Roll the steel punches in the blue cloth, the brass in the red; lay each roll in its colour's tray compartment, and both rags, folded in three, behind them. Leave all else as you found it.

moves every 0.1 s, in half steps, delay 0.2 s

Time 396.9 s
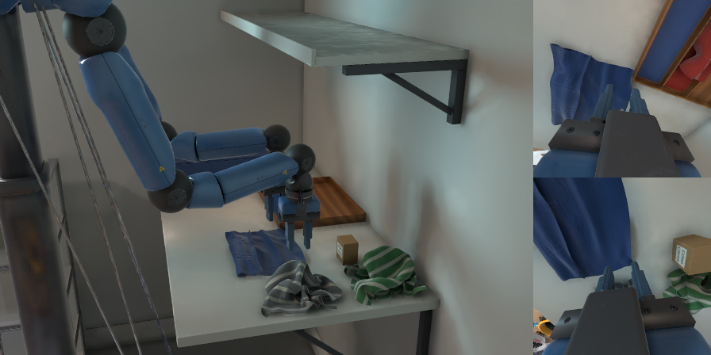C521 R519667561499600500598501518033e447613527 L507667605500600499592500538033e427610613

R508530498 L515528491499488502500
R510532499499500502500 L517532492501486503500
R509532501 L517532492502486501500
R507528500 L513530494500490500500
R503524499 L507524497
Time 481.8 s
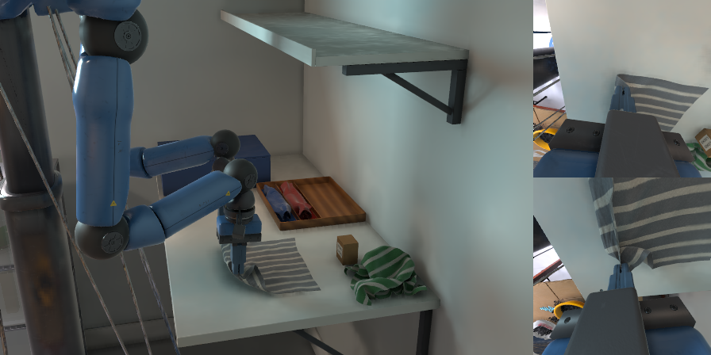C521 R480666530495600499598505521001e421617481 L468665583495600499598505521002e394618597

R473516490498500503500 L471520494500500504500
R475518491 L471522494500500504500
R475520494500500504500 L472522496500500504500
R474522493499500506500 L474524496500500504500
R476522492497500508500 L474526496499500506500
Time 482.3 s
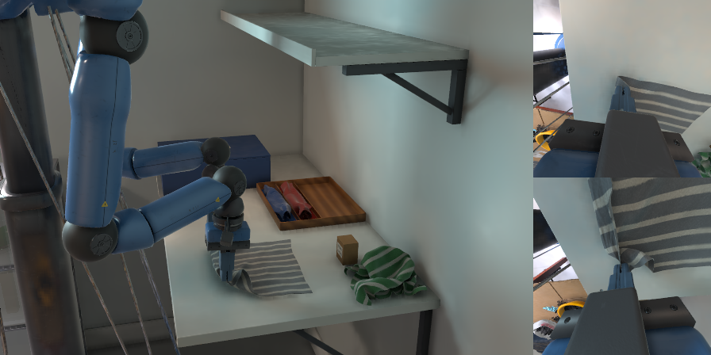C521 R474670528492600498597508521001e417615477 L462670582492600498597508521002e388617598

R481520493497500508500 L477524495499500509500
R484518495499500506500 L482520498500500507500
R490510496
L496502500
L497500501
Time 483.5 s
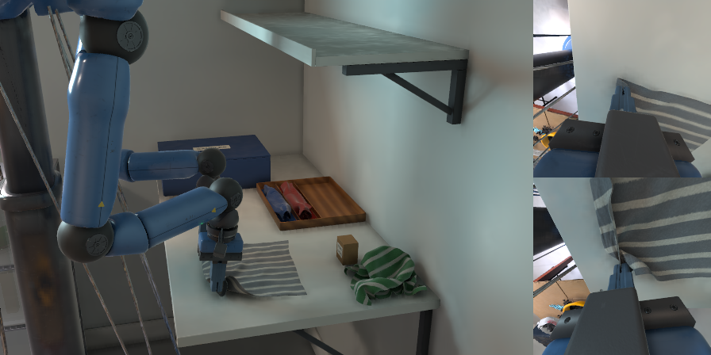C521 R469675527486599497597514521001e416615476 L457675581487599497597513521002e386616599

R493504496498500503506 L488504500499500502507
R493502496499500502512 L488502500502500501513
R492500495499500502500 L488502500
R492500497499500502513 L491500499500500500515
R494500499 L492500497
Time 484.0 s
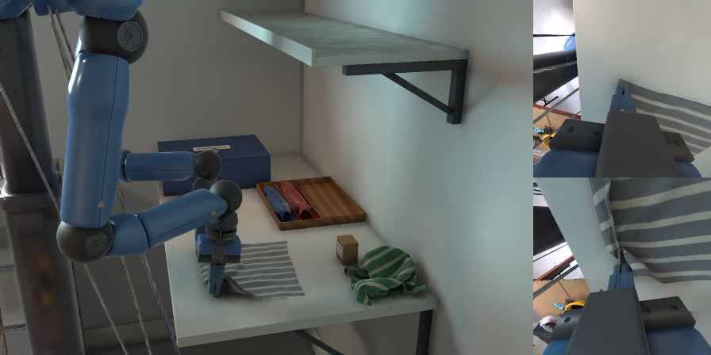C521 R467676526485599497596516521011e416615476 L454677580486599497597514521007e383616600

R495500497499500502513 L494500499500500500503
R497496498 L496496500
R500490500 L497490498
R502482501 L498482499
R503476499502500497500 L500476500501500498500
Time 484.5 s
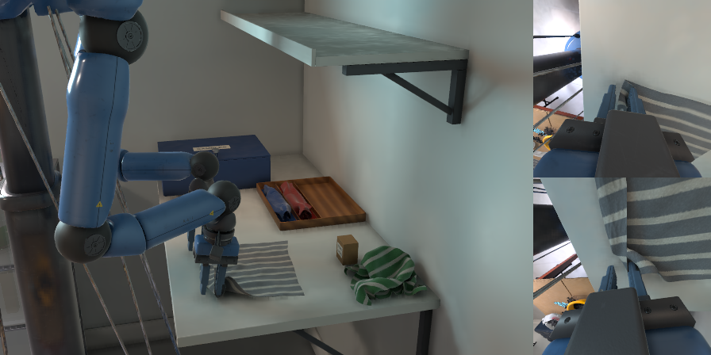C521 R466675526483599496596517521024e416615475 L452676580487599497597514521024e382615601

R509466501503500492500 L506468501501500494500
R513460501502500489503 L508460503501500494503
R518458502502500489500 L512460503503500492500
R521464504502500489504 L518464504503500492504
R527476505502500489500 L523474505501500494500
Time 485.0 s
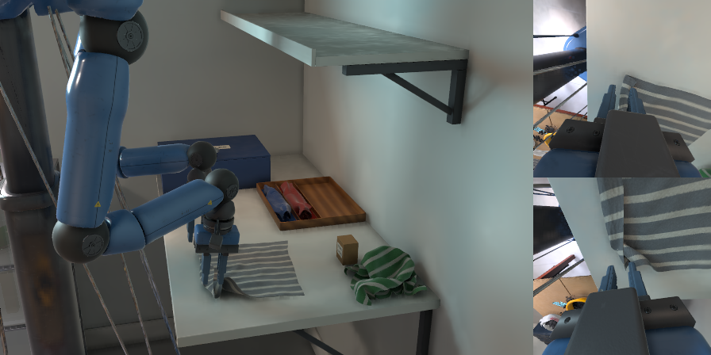C521 R469666526490599498597510521024e415614474 L454667580492600498597509521027e381615601

R533486504503498492500 L530486505501500494500
R549492505500500496500 L549494509500500496500
R562496506499500497500 L568496512500500496500
R576498507499500497500 L585496515500500496503
R582498509500500496503 L595498517
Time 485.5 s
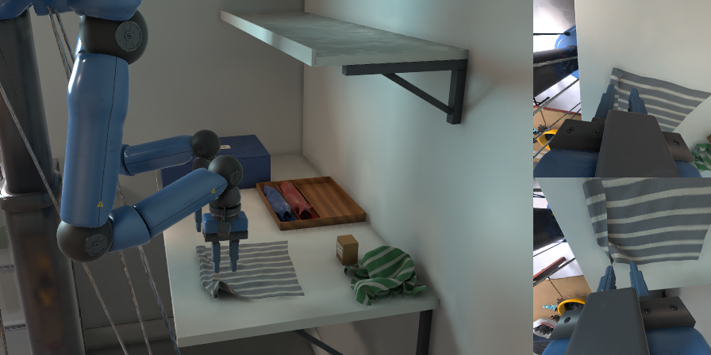C521 R480662527497600499598504522028e419616480 L465663582497600499598503522028e390617598

R583498507 L598498517501500498500
R581498506501500498505 L596498516
R580498508501500498500 L596496516502500497500
R576498507499500497500 L592496515500500496503
R562498506499500497500 L574498513
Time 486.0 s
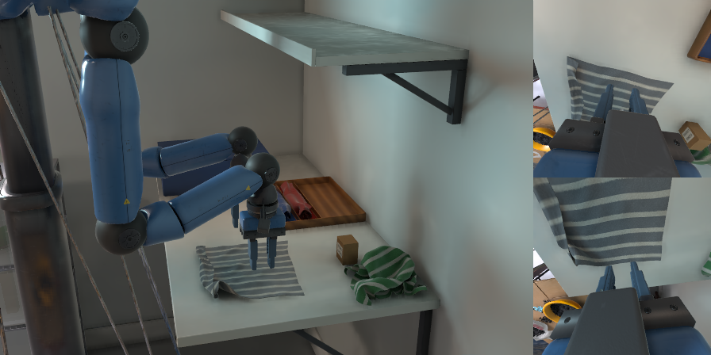C521 R503662529498600500598502522033e434618492 L492662587499600500598501522031e414618594

R546498505 L555498511
R524498503501500498500 L530498505
R507498500 L509498501
hold
hold
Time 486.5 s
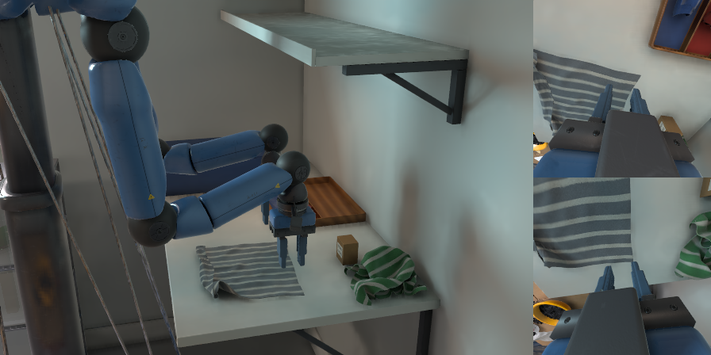C521 R513662530499600500598501522033e443618496 L504662589499600500598501521034e426616594

hold
hold
R503512499 L506512501500506500500
R506524499500502500500 L511522502500512500500
R508532498 L515530502500516500500
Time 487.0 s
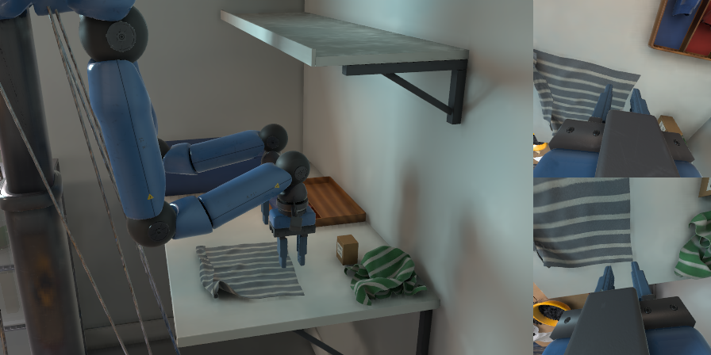C521 R513662530500600500598500522033e443618496 L504662589500600500598500521034e426616594

R510536499500502500500 L517534503500518500500
R510538499500504500500 L517538503500520500500
R508538498 L517538503500520500500
R508534498500502500500 L515534502500516500500
R506530499 L511528502500512500500
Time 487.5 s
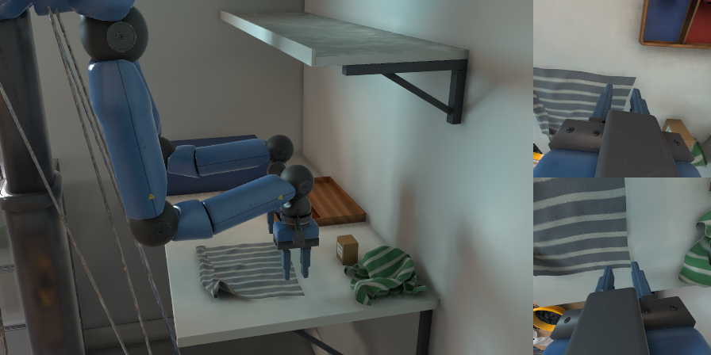C521 R516673530499600500598501519033e444618496 L509673590499600500600501503034e430614594

R503524499500502500500 L504524500
R501520498 L501518498
R500514500 L500514500
R500510500 L500512500
R500506500
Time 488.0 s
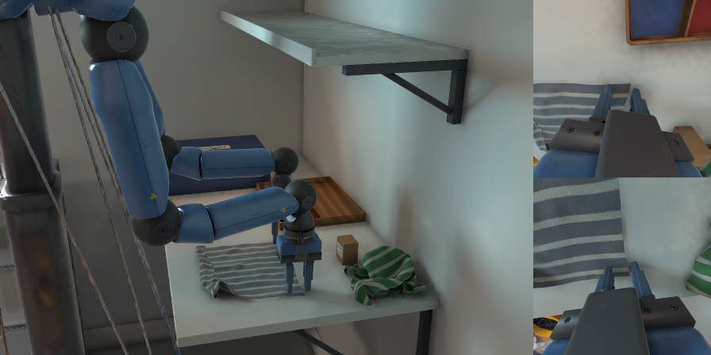C521 R517679530499600500598501518033e445618497 L511679590499600500600501497034e431614594

hold
hold
R497506501500500500494 L496506500500500500493
R494504499500500500489 L493506500500500500488
R491504499 L490506501
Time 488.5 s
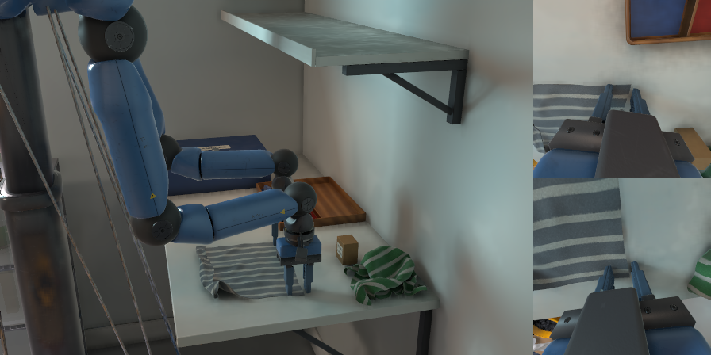C521 R517679530499600500598501518033e445618497 L511679590499600500600501497034e431614594

R489504498500500500484 L491506499500500500490
R489504498 L490506501
R494506499500500500490 L492506502500500500494
R492506497 L490506501
R492506497500500500497 L491506499500500500497
